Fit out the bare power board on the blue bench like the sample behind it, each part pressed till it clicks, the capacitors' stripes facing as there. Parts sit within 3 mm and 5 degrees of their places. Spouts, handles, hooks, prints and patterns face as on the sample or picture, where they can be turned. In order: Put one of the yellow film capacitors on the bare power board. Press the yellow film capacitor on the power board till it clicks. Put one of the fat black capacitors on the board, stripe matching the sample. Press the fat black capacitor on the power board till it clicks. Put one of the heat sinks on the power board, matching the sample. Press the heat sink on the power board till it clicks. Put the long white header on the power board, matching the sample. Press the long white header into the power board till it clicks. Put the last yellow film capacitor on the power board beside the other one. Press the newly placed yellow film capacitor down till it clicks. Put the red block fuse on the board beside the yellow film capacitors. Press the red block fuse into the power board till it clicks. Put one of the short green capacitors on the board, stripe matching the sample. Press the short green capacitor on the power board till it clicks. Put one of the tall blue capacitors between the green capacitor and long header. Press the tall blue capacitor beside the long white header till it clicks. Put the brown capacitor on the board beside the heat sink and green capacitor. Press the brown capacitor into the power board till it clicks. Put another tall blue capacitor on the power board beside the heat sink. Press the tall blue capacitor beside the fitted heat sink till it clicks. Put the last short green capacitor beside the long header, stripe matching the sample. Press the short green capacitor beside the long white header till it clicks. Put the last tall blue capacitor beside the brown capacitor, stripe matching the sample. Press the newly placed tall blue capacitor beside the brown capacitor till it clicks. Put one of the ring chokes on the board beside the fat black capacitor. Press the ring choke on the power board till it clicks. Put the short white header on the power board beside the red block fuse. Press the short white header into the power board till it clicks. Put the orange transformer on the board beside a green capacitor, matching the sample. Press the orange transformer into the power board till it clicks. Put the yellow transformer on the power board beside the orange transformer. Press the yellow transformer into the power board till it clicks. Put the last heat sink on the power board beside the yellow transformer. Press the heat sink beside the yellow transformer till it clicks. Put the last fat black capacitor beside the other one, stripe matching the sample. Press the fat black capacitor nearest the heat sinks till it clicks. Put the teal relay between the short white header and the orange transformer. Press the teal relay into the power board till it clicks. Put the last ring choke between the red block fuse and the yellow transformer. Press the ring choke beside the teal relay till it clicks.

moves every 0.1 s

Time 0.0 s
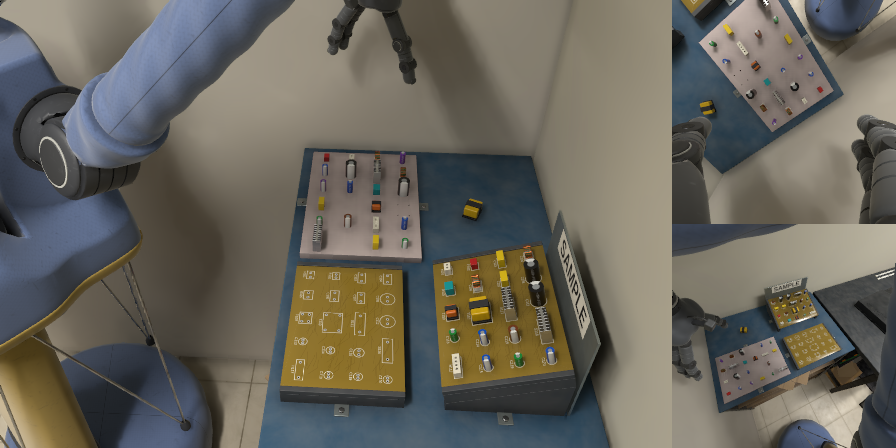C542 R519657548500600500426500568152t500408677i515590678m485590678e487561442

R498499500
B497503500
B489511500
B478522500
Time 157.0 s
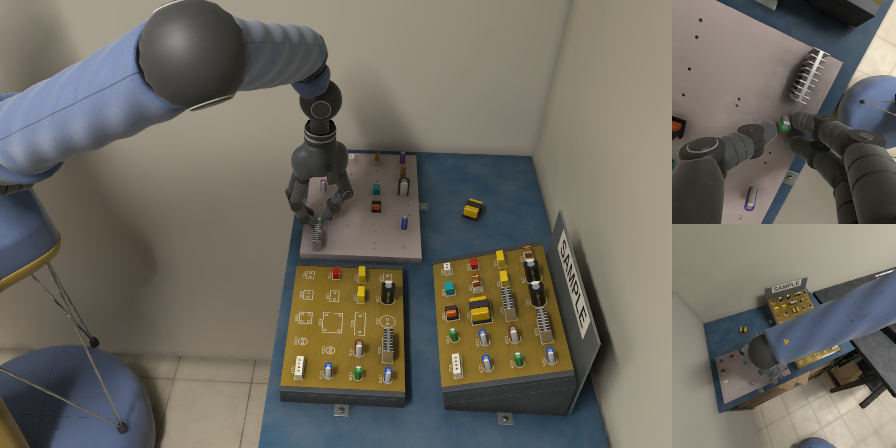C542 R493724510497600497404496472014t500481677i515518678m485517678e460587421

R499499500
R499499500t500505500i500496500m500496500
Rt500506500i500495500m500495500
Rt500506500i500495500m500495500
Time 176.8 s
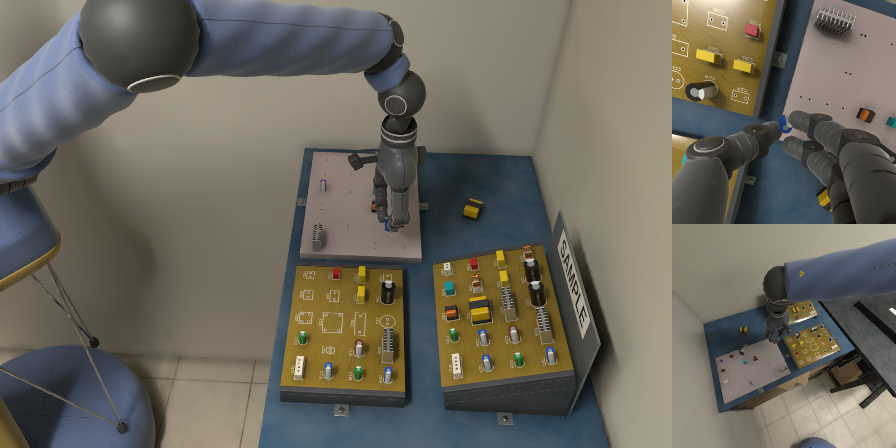C542 R526704483500600500478499598003t500486677i515514679m485509677e447576414

R480498465498462501500e478484493
R480497464498461501500e478484493
R480498465498461501500e478485494
R480499465499462501500e479485496
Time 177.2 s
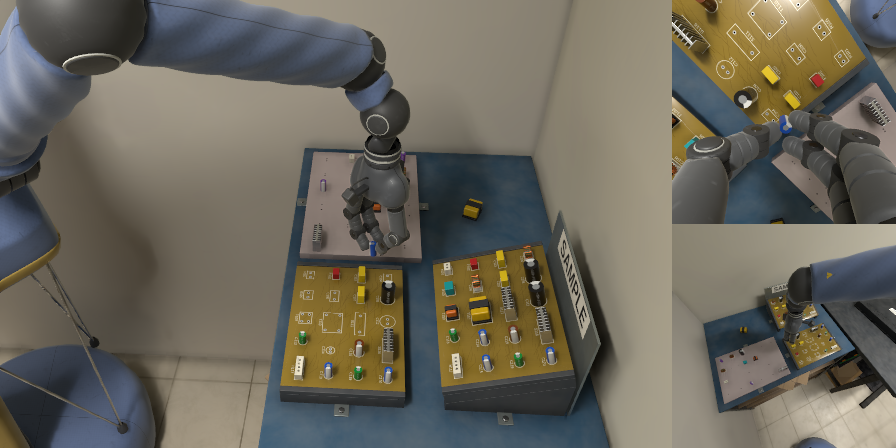C542 R518704467499600498427500569003t500486677i515514679m485509677e435569410

R481498465499462501500e479485497
R481497465499462501500
R480498464498461502500
R480498464498461502500
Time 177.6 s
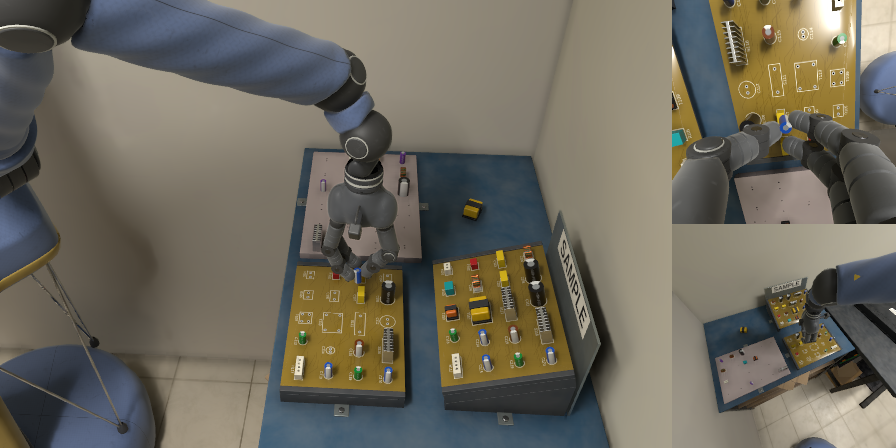C542 R510704451498600496401499517003t500486677i515514679m485509677e424561408

R481499466499462502500
R481500466499462502500
R481504465499463503500e487503485
R481508467499465503500e491520464
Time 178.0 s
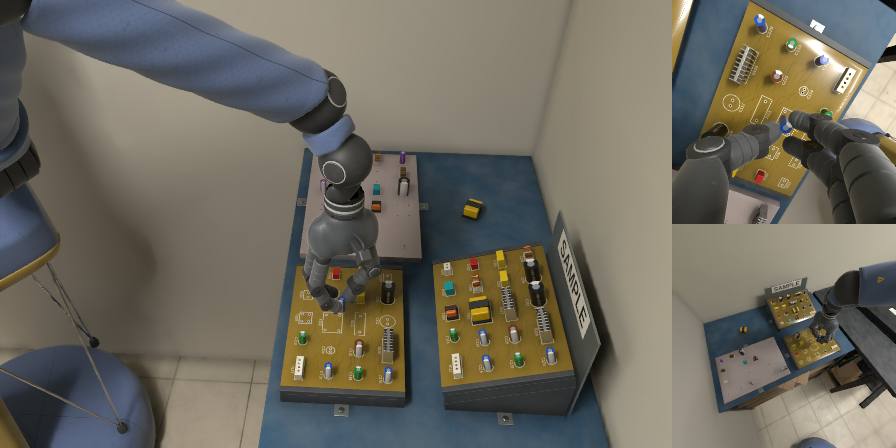C542 R503705437498600494406496467003t500486677i515514679m485509677e415557406

R485517474500471502500e498531457
R490522483499479501500e507535462
R495522493499488501500e513534471
R498517499499495501500e514524484
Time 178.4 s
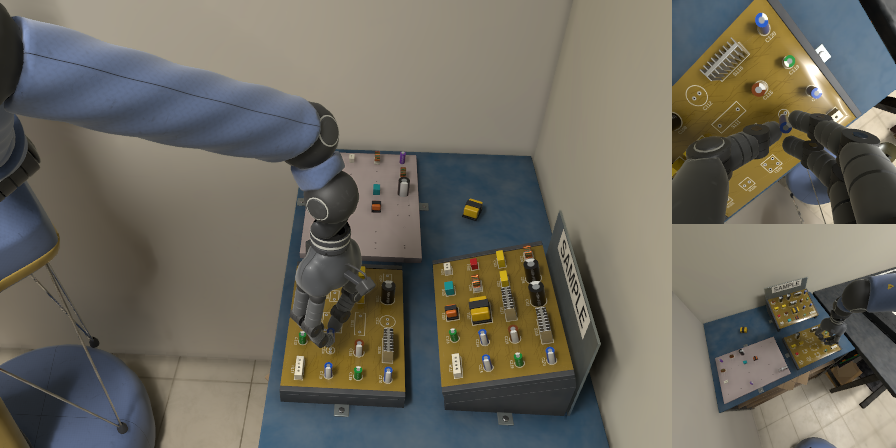C542 R498714427497600494427494432003t500486677i515514679m485509677e414570389

R499509502
R498502502
hold
hold
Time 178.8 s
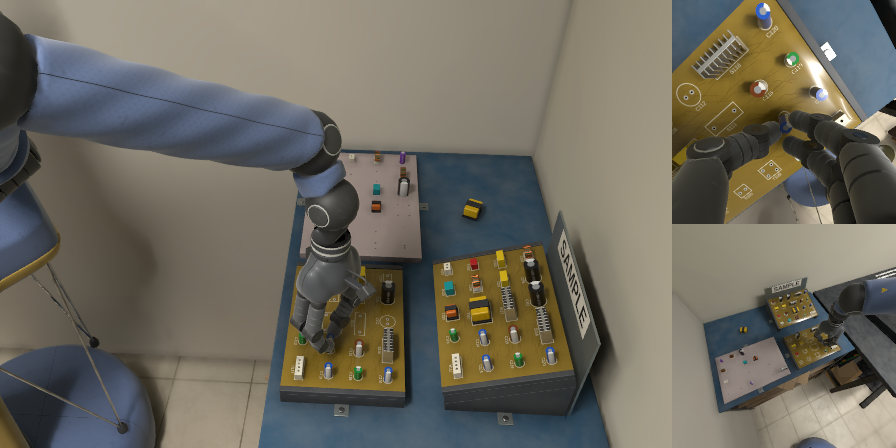C542 R498717428497600493427493432003t500486677i515514679m485509677e416573388

hold
hold
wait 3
R499498501
hold
